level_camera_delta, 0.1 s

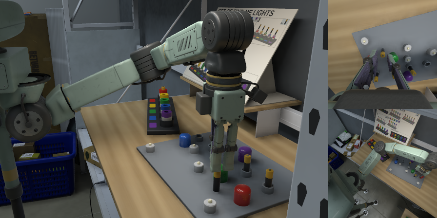R 107 292 539, 0 100 0, -19 0 98, 25. Base. Camera 376, 0 33 94, 100 1 0

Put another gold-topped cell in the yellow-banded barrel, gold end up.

R500506501500500500500 B500500500
